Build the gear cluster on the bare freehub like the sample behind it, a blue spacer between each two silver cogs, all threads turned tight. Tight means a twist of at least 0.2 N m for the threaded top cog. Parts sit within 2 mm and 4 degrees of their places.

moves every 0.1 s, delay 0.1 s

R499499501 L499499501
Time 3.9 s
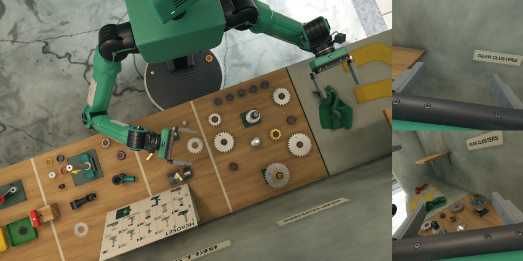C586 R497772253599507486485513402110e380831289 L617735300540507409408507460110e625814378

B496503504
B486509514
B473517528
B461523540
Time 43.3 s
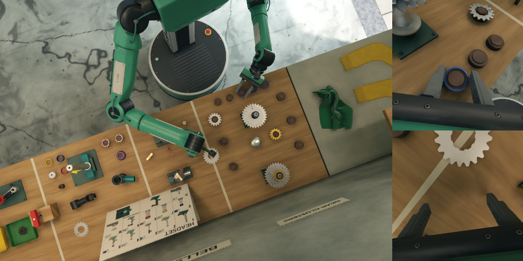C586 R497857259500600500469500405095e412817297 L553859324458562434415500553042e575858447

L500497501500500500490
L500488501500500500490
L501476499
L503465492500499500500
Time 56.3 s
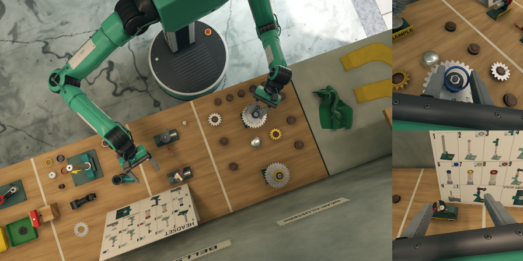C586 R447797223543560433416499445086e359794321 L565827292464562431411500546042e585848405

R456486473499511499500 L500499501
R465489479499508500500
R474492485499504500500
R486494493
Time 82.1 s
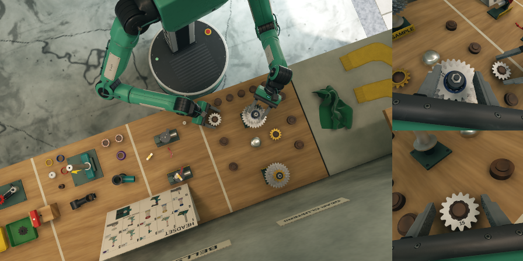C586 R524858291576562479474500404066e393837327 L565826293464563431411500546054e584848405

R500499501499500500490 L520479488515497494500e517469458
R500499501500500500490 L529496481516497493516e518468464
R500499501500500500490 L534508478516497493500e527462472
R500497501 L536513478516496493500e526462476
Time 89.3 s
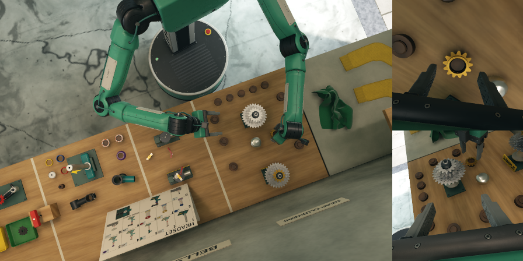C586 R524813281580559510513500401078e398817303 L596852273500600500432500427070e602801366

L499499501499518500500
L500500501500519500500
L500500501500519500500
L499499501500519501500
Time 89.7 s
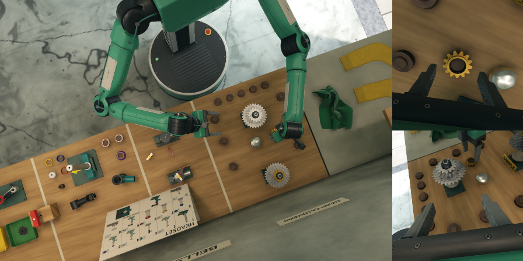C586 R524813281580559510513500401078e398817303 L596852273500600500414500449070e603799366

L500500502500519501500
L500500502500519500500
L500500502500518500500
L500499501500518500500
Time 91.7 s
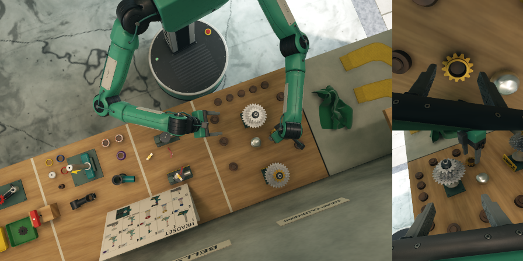C586 R524813281580559510513500401078e398817303 L596855273500600500424500436070e602801366

L500499502500450500500
L500498502500450499500
L499499502500449499500
L500500502500449500500
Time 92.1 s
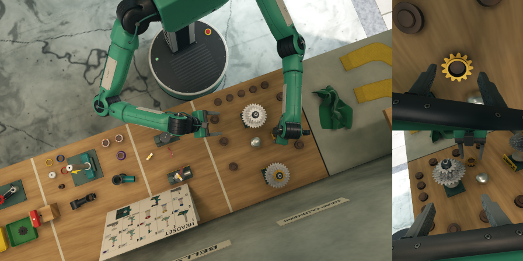C586 R524813281580559510513500401078e398817303 L596855273500600500488500401070e599804366

L500499501499450500500
L500499501499453500500e490507497
L500499501500470500500
hold
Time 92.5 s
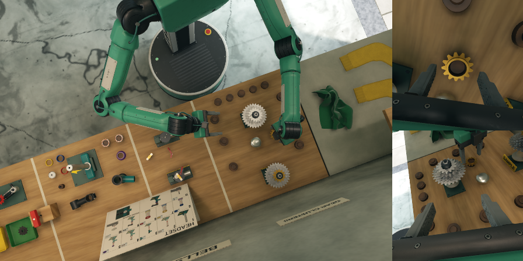C586 R524813281580559510513500401078e398817303 L596855273500600500558500418070e597808366

hold
hold
L501505502
L501511502
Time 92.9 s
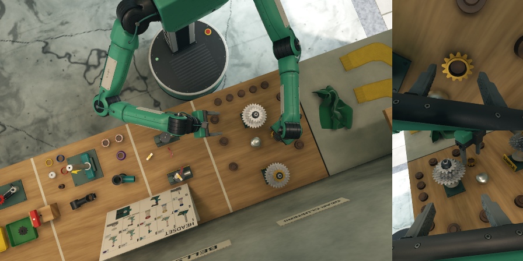C586 R524813281580559510513500401078e398817303 L596856273500600500565500424070e596808366

L501512502
L500509502
L500505502
hold
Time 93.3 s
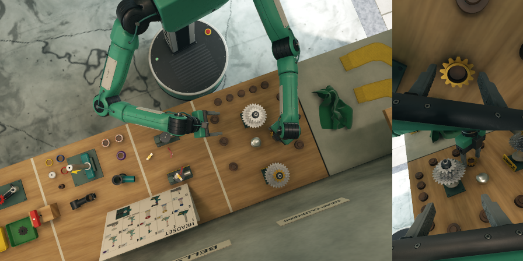C586 R524813281580559510513500401078e398817303 L596861273500600500565500424070e595809366

hold
L500499501500500500460
L500499501500500500460
L500499502500500500460
L500499502500500500490
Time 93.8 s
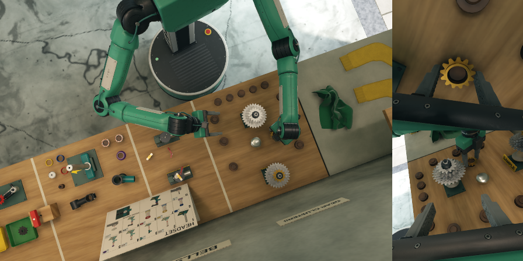C586 R524813281580559510513500401078e398817303 L596861273500600500565500424057e595809366

L501497502500500500490
L500486502499500500490
L499473502
L495460504
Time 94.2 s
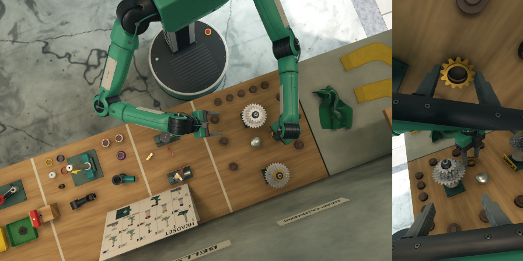C586 R524813281580559510513500401078e398817303 L596857273500600500565500424057e596809367

L489452508
L482451514e513485500
L476455519e516484503
L471458523e515485503
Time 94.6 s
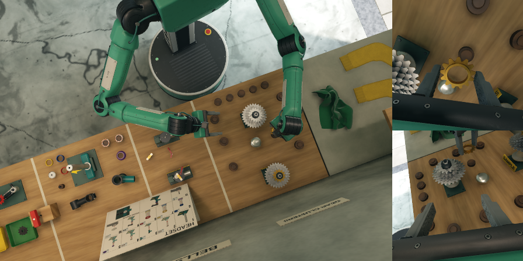C586 R524813281580559510513500401078e398817303 L590838277501600499565499424057e600805367

L467463525e515483503
L465472525e517478503
L465482526e516478503
L468495524e514482504
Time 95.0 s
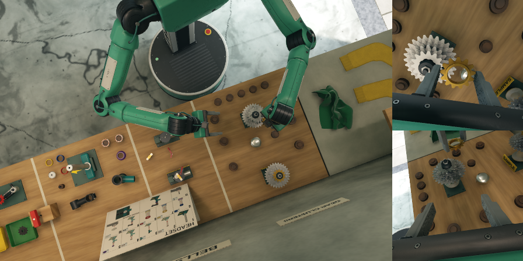C586 R524813281580559510513500401078e398817303 L576824287501600499565499424057e608797370

L472504521e508492504
L482512514e501502502
L492515507
L499510502
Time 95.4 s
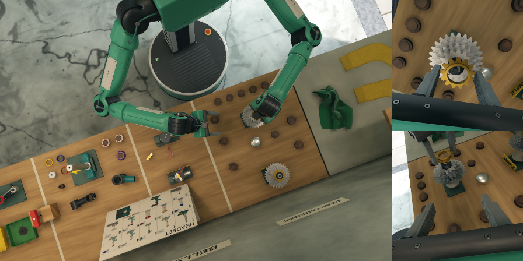C586 R524813281580559510513500401078e398817303 L566827294500600500565500424057e612794372

L500503501
hold
hold
L500502502
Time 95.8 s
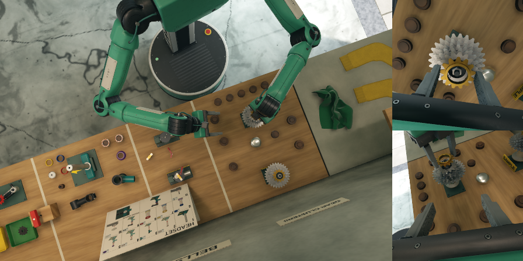C586 R524813281580559510513500401078e398817303 L566829294500600500565500424057e612795372

L499506502
L500508502
L500506501
L501503501
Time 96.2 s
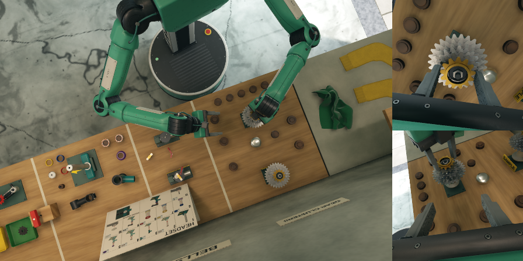C586 R524813281580559510513500401078e398817303 L566832294500600500565500424057e612796373

hold
hold
L500500501500522500500
L500500501500545500500
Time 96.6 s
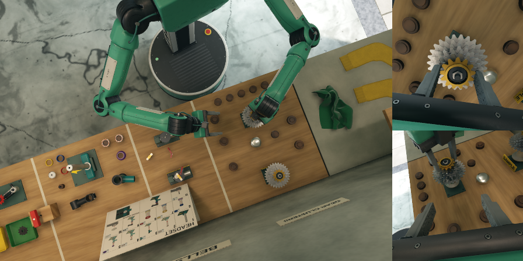C586 R524813281580559510513500401078e398817303 L566832294500600500562500422057e612797373

L500500501500555500500
L500500501500556500500
L500500501500556500500
L500500502500556500500
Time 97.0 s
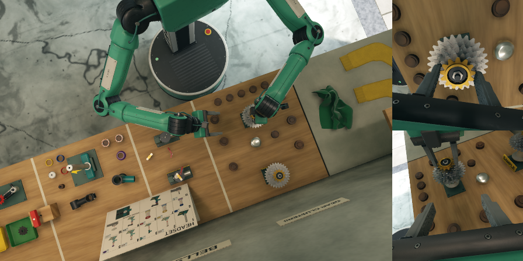C586 R524813281580559510513500401078e398817303 L566832294500600500487500401057e614792373

L500500502500556500500
L500500502501556500500
L500499502501556500500
L500499502500556500500
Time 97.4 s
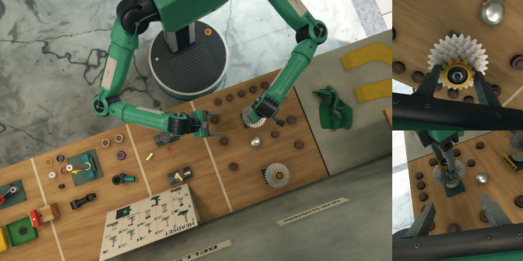C586 R524813281580559510513500401078e398817303 L566832294500600500418500443057e615788373

L500499502500556500500
L500499502500556499500
L501499502501556500500
L501499502501556499500
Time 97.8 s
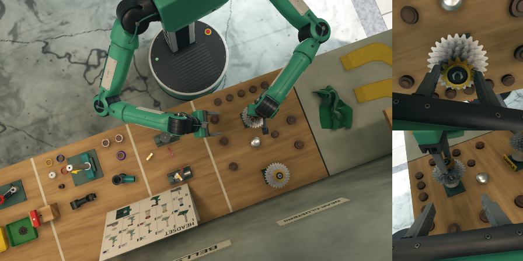C586 R524813281580559510513500401078e398817303 L566832294499600500402499522057e616784373

L501499502500556499500
L501499502500556500500
L501499502500556500500
L501499502500556500500
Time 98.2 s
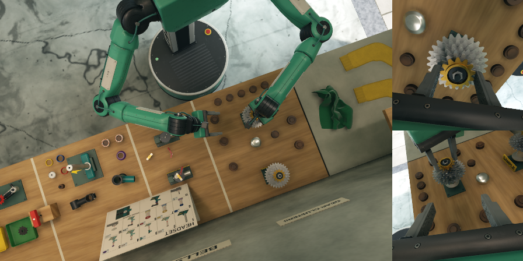C586 R524813281580559510513500401078e398817303 L565832294500600500450500587057e617780372

L501499501500556500500
L501499501500556500500
L501499501500556499500
L501499501500555499500
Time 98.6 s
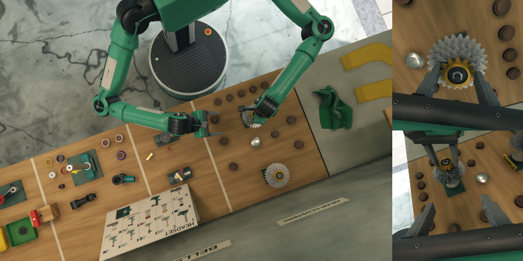C586 R524813282580559510513500401078e398817303 L565832294499600500530500595057e617778372

L501499501501555500500
L501499501501556500500
L501499501500556499500
L501499501500556499500
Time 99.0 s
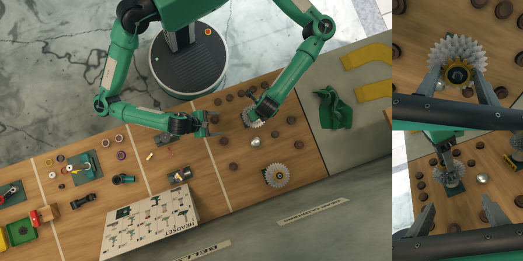C586 R524813281580559510513500401078e398817303 L565832294499600500590500543057e618776372

L501499501500556499500
L501499501500552499500
L501499501500533499500
L501499501500513499500
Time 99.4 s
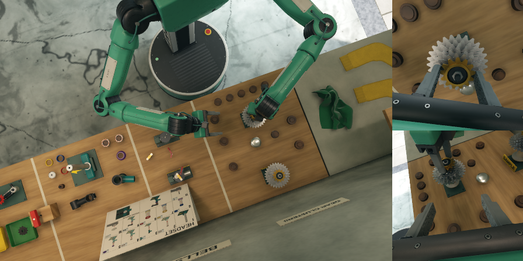C586 R524813281580559510513500401078e398817303 L566833294500600500595500468057e618774372

hold
hold
L501499501500499499512
hold
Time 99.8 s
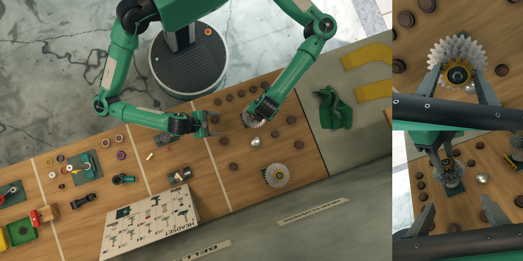C586 R524813281580559510513500401078e398817303 L566833294500600500593500463057e618773372

hold
hold
L499499501499497500500
L499499501499478500500
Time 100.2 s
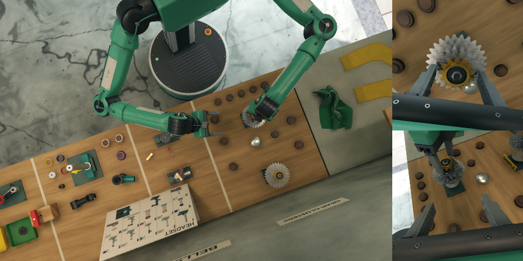C586 R524813281580559510513500401078e398817303 L566833294500600500593500464069e618773371

L500500501500456500500
L500500502500446500500
L500499502499444500500
L500499501499444500500
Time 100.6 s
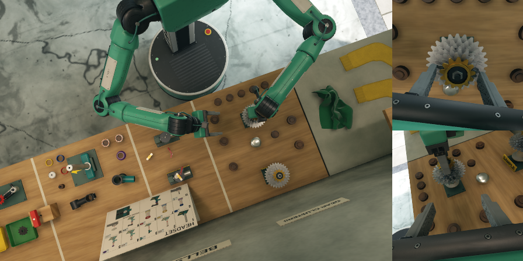C586 R524813281580559510513500401078e398817303 L566833294500600500597499526069e618774371

L501499501499444500500
L501499501500444500500
L500499502500444500500
L499499502499445500500
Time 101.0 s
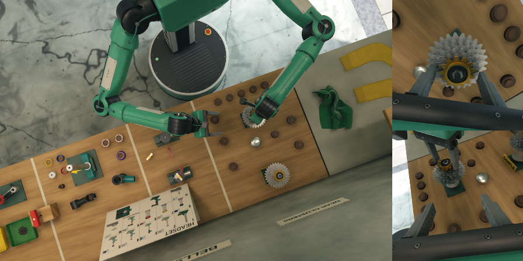C586 R524813281580559510513500401078e398817303 L566833294500600501546499589069e617776372

L500499501499445500500e498510500
L501499501499444500500
L500499501499444500500
L500499502499444500500
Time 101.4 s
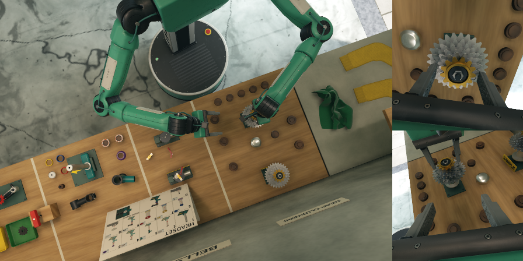C586 R524813281580559510513500401078e398817303 L566832294500600500466500594069e617780372

L500499502500444500500
L500499501500444500500
L500499501499444500500
L500500502499444500500
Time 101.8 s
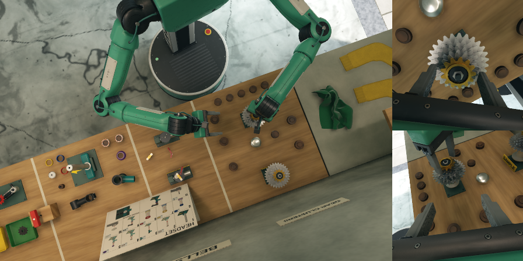C586 R524813281580559510513500401078e398817303 L566832294500600500408500538069e617782372

L500499502499444500500
L500499501500444500500
L500499501500445500500
L500499501500445500500
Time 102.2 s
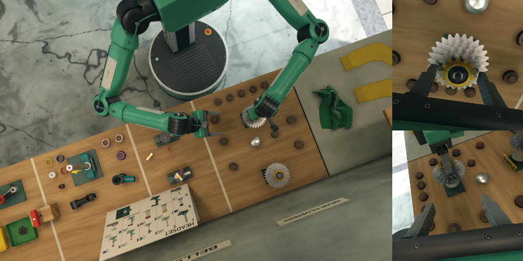C586 R524813281580559510513500401078e398817303 L566832294500600500409500458069e616786373

L500499501500444500500
L500499502500444500500
L500499502500444499500
L501499501499444499500e494513499
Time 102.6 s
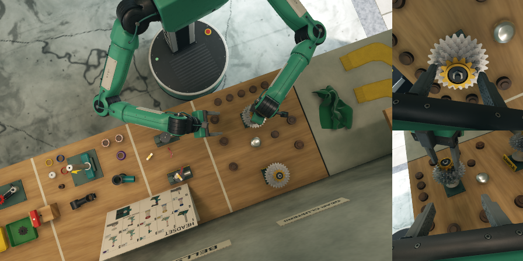C586 R524813281580559510513500401078e398817303 L566832294500600500470500405069e615789373

L500500501499444500500
L500500502500444500500
L500499502500448500500
L500499501500467500500
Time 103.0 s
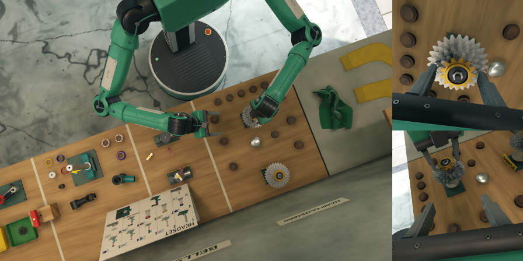C586 R524813281580559510513500401078e398817303 L566832294500600500549500413069e613795373

hold
hold
L501499502500500500460
L500499502500500500460
